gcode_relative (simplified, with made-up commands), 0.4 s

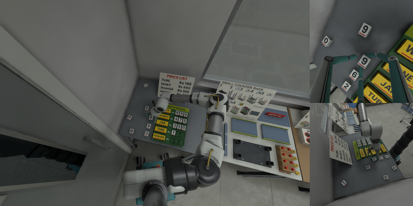R 478 -19 34, 10 31 -95, -29 -90 -33, 39, tips 0 -23 198, 25 11 199, -25 12 199. Base. Camera 44 -15 1154, 45 -5 -89, -12 -99 0

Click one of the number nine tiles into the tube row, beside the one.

G91 G1 X-41.4 Y-51.6 Z24.1 A-0.3 B-0.1 C-0.5 S43.7
M100 (index) 0.1 1.1 0.9
M100 (middle) 0.0 1.0 1.0
